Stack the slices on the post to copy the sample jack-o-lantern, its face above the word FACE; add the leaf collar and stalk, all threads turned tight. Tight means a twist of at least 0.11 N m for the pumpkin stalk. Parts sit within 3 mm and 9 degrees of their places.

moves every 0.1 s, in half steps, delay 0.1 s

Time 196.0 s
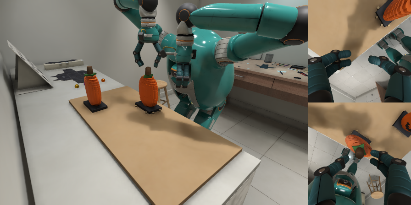C527 R491542432500600500404500529050t500466646i512533646m488533647e456481498 L523558396500600500510500600036t500528630i512474631m488474631e592505369

R453476553e462504557
R446502565e456508570
R449512562e463510566
R459508551
R468506540
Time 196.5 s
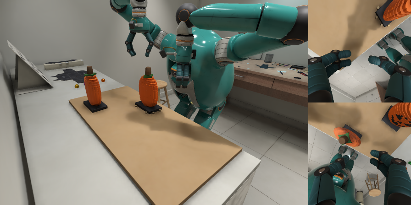C527 R479536447500600499404500529050t500466646i512533646m488533647e446483515 L523559396500600500510500600036t500528630i512474631m488474631e592505369

R476506528
R484506519
R490504511
hold
hold
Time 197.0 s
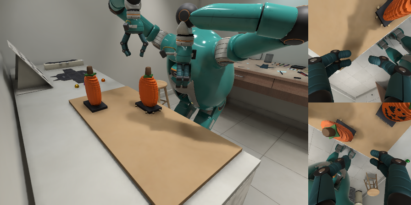C527 R474537453500600500404500529050t500466646i512533646m488533647e444485521 L523559396500600500510500600036t500528630i512474631m488474631e592505369

hold
R509498491500496500500t500505500i500496500m500495500
R518494480500490500500
R531492461500476500500t500505500i500496500m500495500
R541492449500460500500t500505500i500496500m500495500
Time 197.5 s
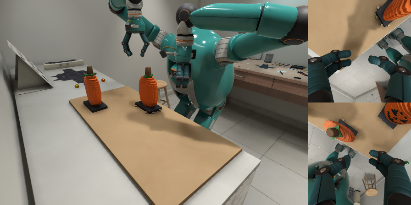C527 R478536448500600500402500520042t500470646i512530646m488529647e445484515 L523559396500600500510500600036t500528630i512474631m488474631e592505369

R550492439500444500500i500496500
R553496438500436500500t500501500i500499500m500499500e531504428
R546516449500438500500t500505499i500497500m500496499e524512438
R534536461498444499500t500501500m500499500e512524450
R521550474498450499500e498530466
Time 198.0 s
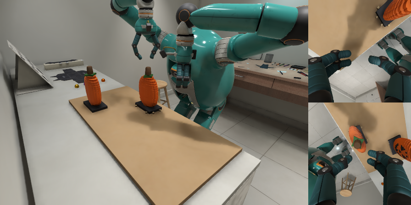C527 R489538435500600501404500471034t500475645i512527646m488525646e451486500 L523559396500600500510500600036t500528630i512474631m488474631e592505369

R510554487498458499500
R506550496500468500500t500499500
R503544499500476500500
R501530498500486500500
R500520500
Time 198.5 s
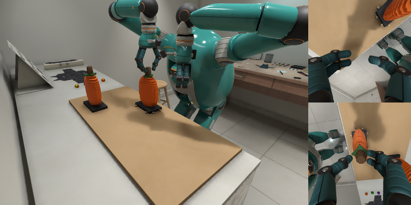C527 R492551432500600500419500442034t500474645i512525646m488525647e449494493 L523559396500600500510500600036t500528630i512474631m488474631e592505369

R500510500
hold
hold
Rt500505500i500496500m500495500
hold
Rt500505500i500496500m500495500
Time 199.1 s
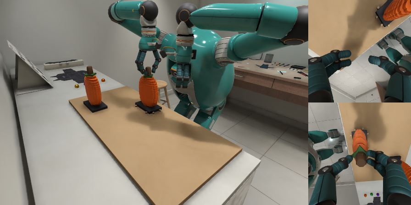C527 R492552432500600500419500442030t500476645i512524646m488523647e449495493 L523559396500600500510500600036t500528630i512474631m488474631e592505369

Rt500505500i500496500m500495500
Rt500505500i500496500m500495500
Rt500505500i500496500m500499499
Rt500502500i500496500m500500499
Rt500505498i500497499m500495498
Rt500513494i500491497m500487496
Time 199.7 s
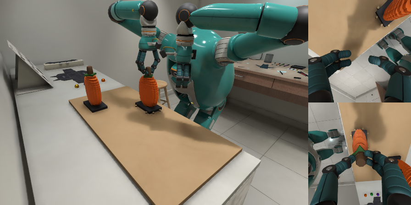C527 R491552432500600500419500442018t500483645i512519646m488519646e449495493 L523559396500600500510500600036t500528630i512474631m488474631e592505369

Rt500518492i500487495m500483495
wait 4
R500498500500506500500
R500498500500518500500
R500498500500524500500
R500498500500520500500t500519491i500486495m500484494
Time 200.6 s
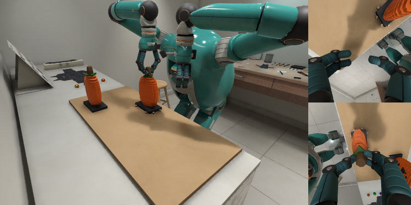C527 R491552432500600500413500450017t500484645i512517646m488518646e449494493 L523559396500600500510500600036t500528630i512474631m488474631e592505369

R500498500500514500500t500521490i500484494m500482493
R500498500500512500500t500523488i500483493m500480492
R500498500500510500500
R500498500500508500500
hold
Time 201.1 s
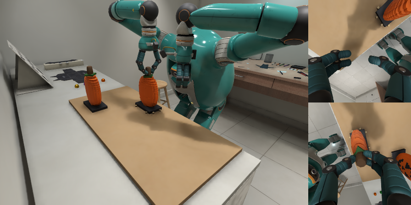C527 R492552431500600500409500458016t500484645i512517646m488518646e449494493 L523559396500600500510500600036t500528630i512474631m488474631e592505369

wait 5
R499496502
hold
hold
hold
Rt500512495i500491497m500489497
Rt500499500i500499500m500499500
R500498500t500498500i500502500m500501500
Rt500498500i500503500m500502500
Rt500497500i500504500m500503500
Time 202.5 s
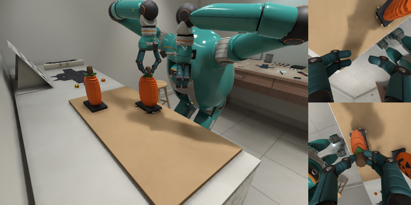C527 R491552432500600500409500459020t500481645i512518646m488520647e449494493 L523559396500600500510500600036t500528630i512474631m488474631e592505369

Rt500492500i500508500m500508499
Rt500485500i500516500m500513499
Rt500487500i500514500
Ri500508500m500507500
hold
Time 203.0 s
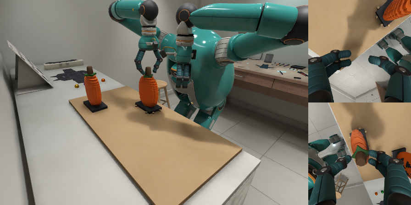C527 R491552432500600500409500459048t500468645i512533646m488532646e450494493 L523559396500600500510500600036t500528630i512474631m488474631e592505369

Ri500499500
hold
R500494500
R500484500
R500468500e507482508
R499454502e510476511
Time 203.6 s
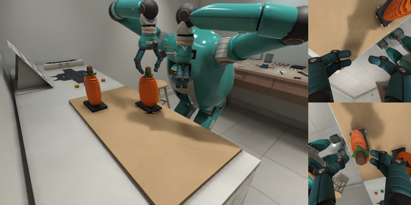C527 R491550432500600500409500459050t500466645i512533646m488533647e450493494 L523559396500600500510500600036t500528630i512474631m488474631e592505369

R495440506e509474515
R488426512
R473438529
R455476554
R446504565
